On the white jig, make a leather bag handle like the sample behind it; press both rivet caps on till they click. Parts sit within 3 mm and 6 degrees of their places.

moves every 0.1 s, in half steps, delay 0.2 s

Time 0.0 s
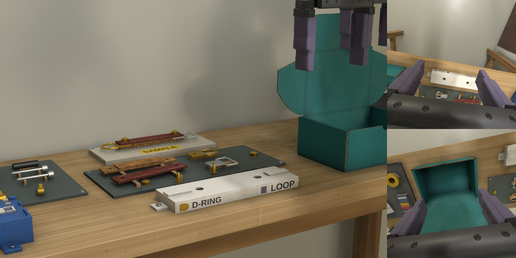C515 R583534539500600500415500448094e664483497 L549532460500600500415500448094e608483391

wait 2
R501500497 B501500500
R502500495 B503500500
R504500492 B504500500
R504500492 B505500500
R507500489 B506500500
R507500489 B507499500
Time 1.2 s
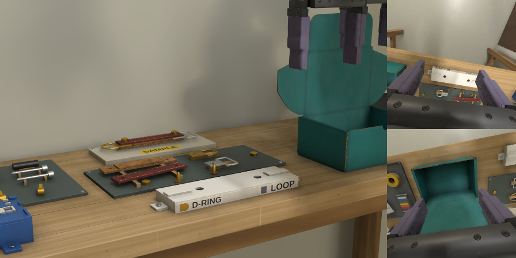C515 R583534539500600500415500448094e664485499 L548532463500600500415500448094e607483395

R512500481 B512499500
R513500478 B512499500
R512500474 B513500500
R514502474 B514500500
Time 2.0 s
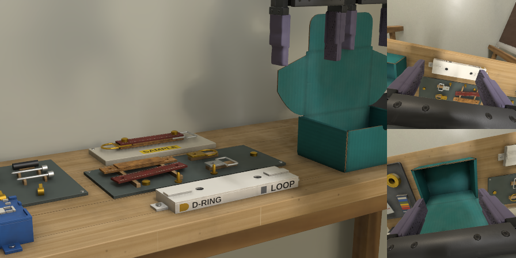C515 R583534539500600500414500448094e667487503 L542532473500600500415500448094e601483404

R516500473 B516499500
R517500470 B517499500
R516500469 B517500500
R517500470 B517500500
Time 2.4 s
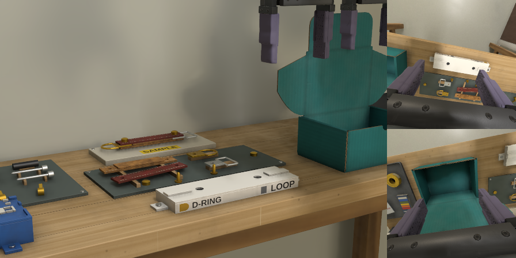C515 R584534539500600500414500448094e668489507 L539532479500600500415500448094e598483411

R515500471 B516499500
R515500471 B516499500
R517500470 B516499500
R515500471 B516499500
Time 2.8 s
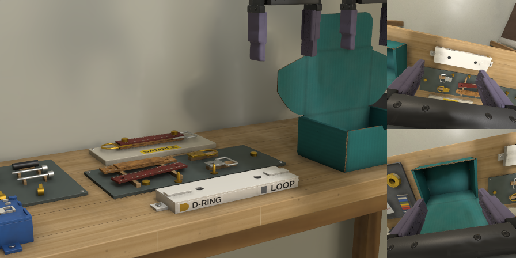C515 R584534539500600500414500448094e670490512 L535532487500600500415500448094e593483419

R516502473 B516499500
R514500474 B515499500
R514500474 B515499500
R514500474 B514500500
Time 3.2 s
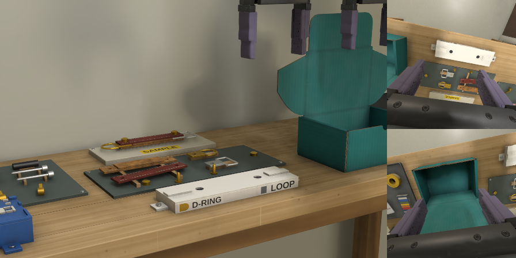C515 R584535539500600500414500448094e671490517 L532532493500600500415500448094e590483425

R513500478 B513500499
R511500479 B512499499
R511500479 B512499500
R512500481 B511500500
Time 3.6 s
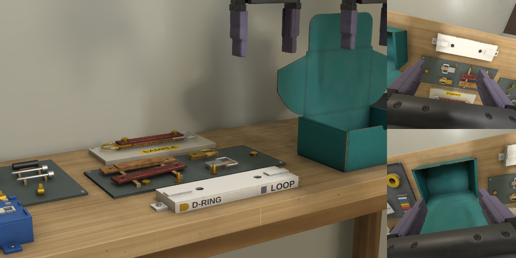C515 R584534539500600500414500448094e672490520 L529532498500600500415500448094e588483429

R508500482 B510500500
R508500482 B509499500
R508500486 B508499500
R507500489 B507500500
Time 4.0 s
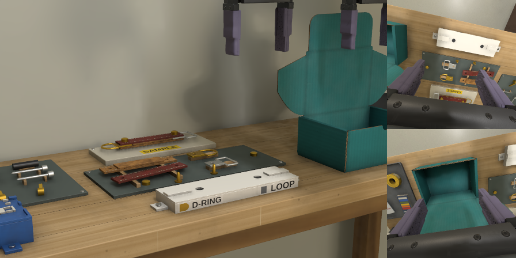C515 R584534538500600500414500448094e673490524 L526532502500600500415500448094e585483433

R505500490 B506500500
R504500492 B504500500
R504500494 B503500500
B502500500
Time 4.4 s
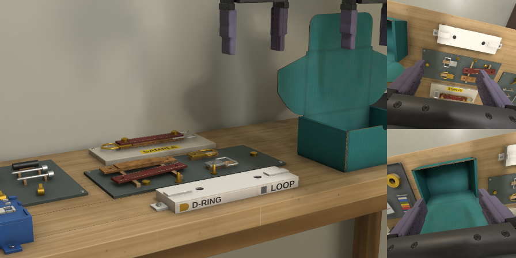C515 R584534539500600500414500448094e673490527 L525532505500600500415500448094e584483436

hold
R500500500
hold
hold
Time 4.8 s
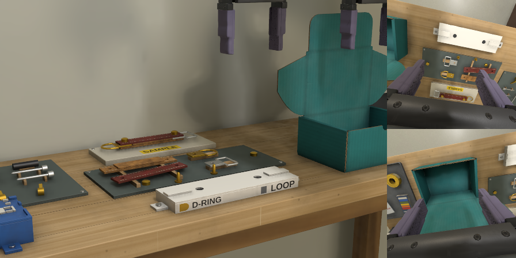C515 R584534539500600500414500448094e673490528 L525532506500600500415500448094e583483437

hold
L500500500500498500500
L498504501500494500500
L494510502500488500500
L490514502498480501500e496502508
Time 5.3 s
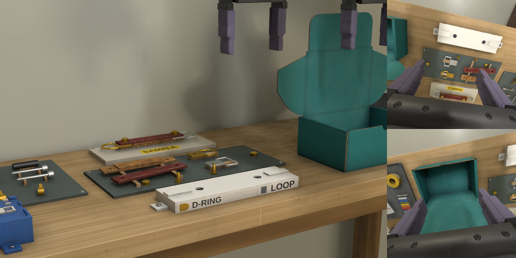C515 R584534539500600500414500448094e673490528 L525532506500600500415500448094e583483437

L486518503499472503500e496504508
L484524504501464502500e495506508
L482528504501456502500e493506511
L480532503499450503500e492506514
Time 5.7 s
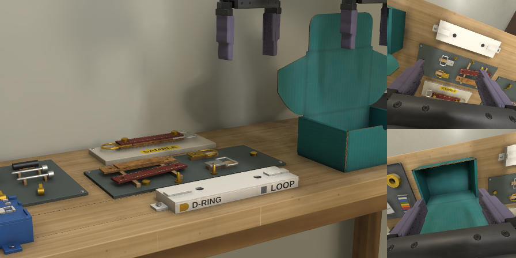C515 R584534539500600500414500448094e673490528 L523535506499600499424499436094e582484438

L481534505499446503500e491506516
L478536504501442502500
L478540504501438502500
L478542504501434502500
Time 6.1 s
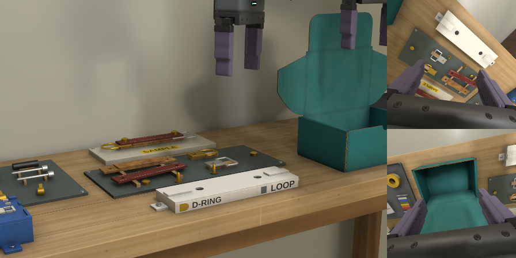C515 R584534539500600500414500448094e673490528 L518542507498600498452498412094e581485441

L479542506503432501500
L481542505503432501500
L482540504501434502500e492504518
L482540504501436502500e490504514
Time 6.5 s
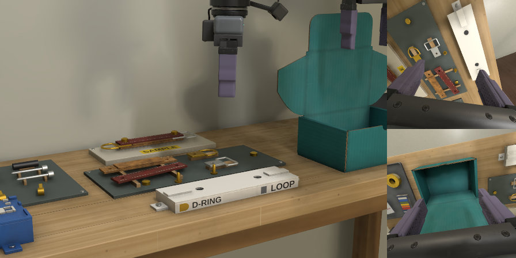C515 R584534539500600500414500448094e673490528 L513552508498600498501498400094e578487445

L484538502503438501500e490504514
L489534504504440499500e491504516
L491532503502444499500
L491528503502450499500
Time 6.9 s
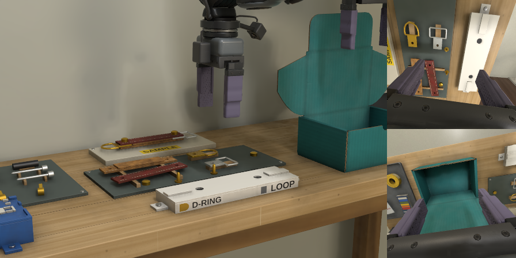C515 R584534539500600500414500448094e673490528 L509562509498600499553500415094e575488450

L493524505502458499500e495504515
L495520504502464499500e492502507
L494516500500472500500e493502505
L496512501502480499500e498502505
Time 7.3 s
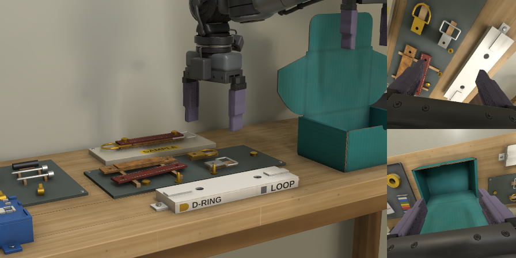C515 R584534539500600500414500448094e673490528 L508567510500600499578500437094e574489453

L499506503502488499500e499500503
hold
hold
hold
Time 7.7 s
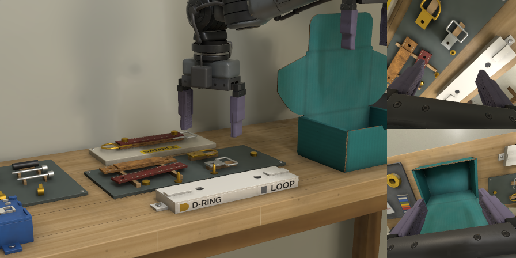C515 R584534539500600500414500448094e673490528 L507570510500600500587500451094e573489454

L502516499500498500500
L502532499498494501500
L502540499498492501500
L502542499500492500460
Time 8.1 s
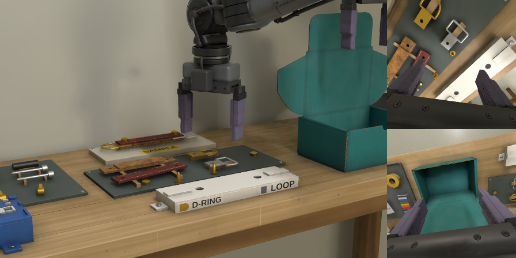C515 R584534539500600500414500448094e673490528 L507572510500600500588500452094e573489454

L504538501500492500460
L503530501500494500460
L500516500
L500504500501498502460
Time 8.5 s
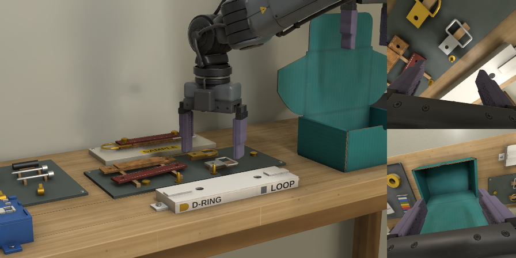C515 R584534539500600500414500448094e673490528 L508581510500600499591499458093e570489456

L500500500501500502460
L500500500500500500460
L500500500500500500460
L500500500
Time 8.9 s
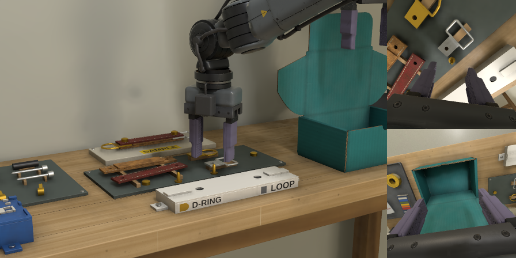C515 R584534539500600500414500448094e673490528 L508582510500600500591500458053e570489456

hold
hold
hold
L500510500
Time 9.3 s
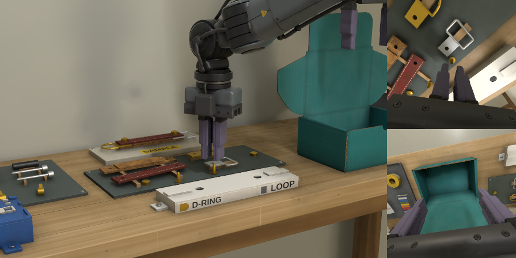C515 R584534539500600500414500448094e673490528 L508582510499600500591500458014e570489456

L500518500
L497520499501500497500
L497518499
L500516500500500500500
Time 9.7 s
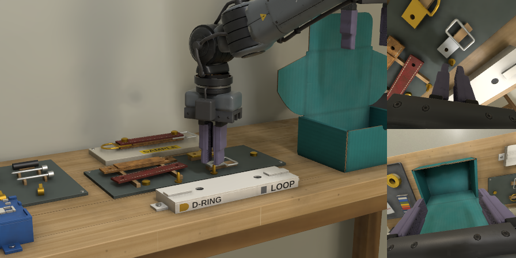C515 R584534539500600500414500448094e673490528 L508585510500600500591500458014e569489457

L502516499
hold
hold
L498500501500500500486
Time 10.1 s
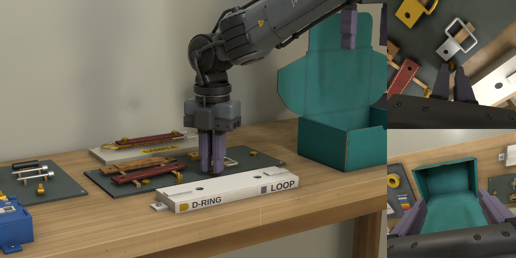C515 R584534539500600500414500448094e673490528 L508589510501600500591499458014e568490458

L500500500
hold
hold
hold
hold
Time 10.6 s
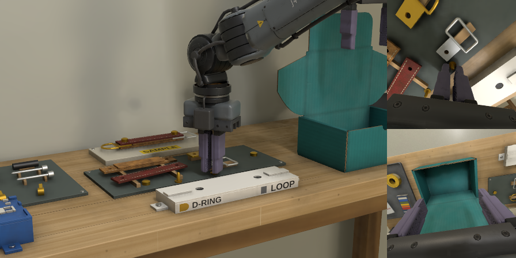C515 R584534539500600500414500448094e673490528 L508588510501600500591499458006e568490458

hold
hold
L500480500
L503460497501504502500
L518444485500512500500
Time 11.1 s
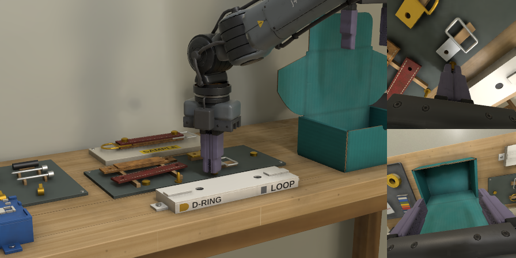C515 R584534539500600500414500448094e673490528 L508588510501600500591499458005e568490458

L537438474500520500500
L557458458500524500500
L572486446499526498500
L566512448499526498500e534478441
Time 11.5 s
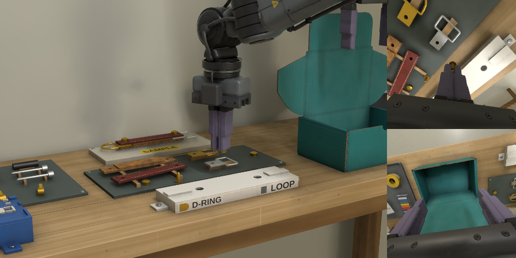C515 R584534539500600500414500448094e673490527 L513576506499600500586501449005e575488451

L552530462500522500500
L526536478500514500500
L510534492
L501520502500502500500
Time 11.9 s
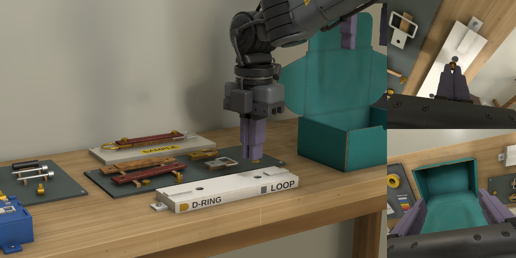C515 R584534538500600500414500448094e673490527 L526579496500600500576500435005e582484439

hold
hold
hold
L499506498
L497512499
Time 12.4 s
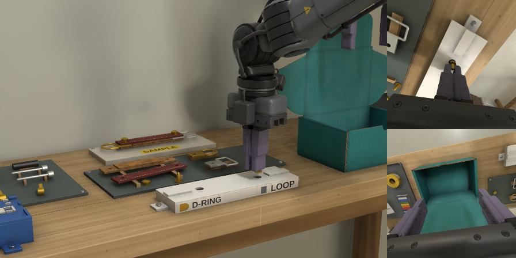C515 R584534539500600500414500448094e673490528 L526583496500600500574500433005e581484439

L497512499
L500510500
hold
hold
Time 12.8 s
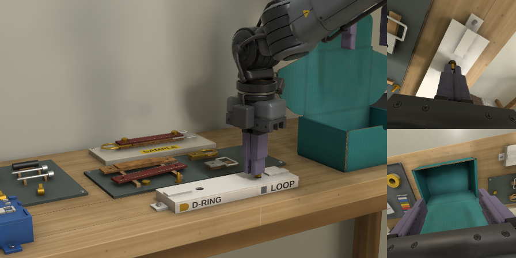C515 R584534539500600500414500448094e673490528 L526585495500600500575500433005e581484439

L500494500
L500486500
hold
L500496500
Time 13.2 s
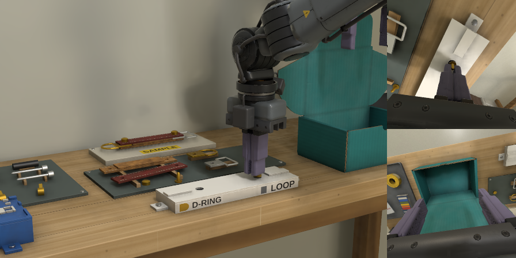C515 R584534539500600500414500448094e673490528 L526584495500600500575500433005e581484439

hold
hold
L500506500
L501510502
L499510503
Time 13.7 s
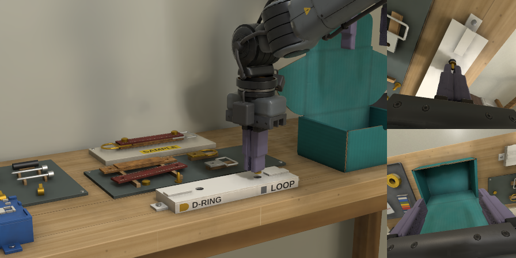C515 R584534539500600500414500448094e673490528 L526583495500600500575500433005e581484439

L498508501
L500504500
L500502500
hold
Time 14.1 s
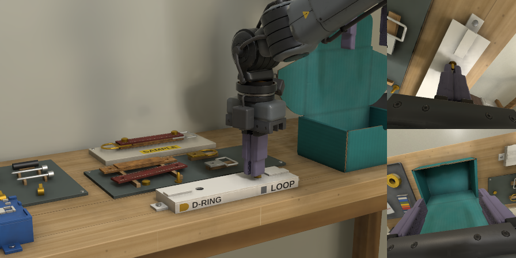C515 R584534539500600500414500448094e673490528 L526585496500600500575500433005e580485440

hold
hold
L500502500500502500510
hold
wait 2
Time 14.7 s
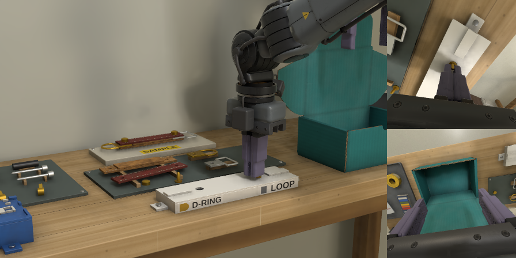C515 R584534539500600500414500448094e673490528 L526586496500600500574500433005e580485440

hold
hold
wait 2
L500482500
L496464499500502500500
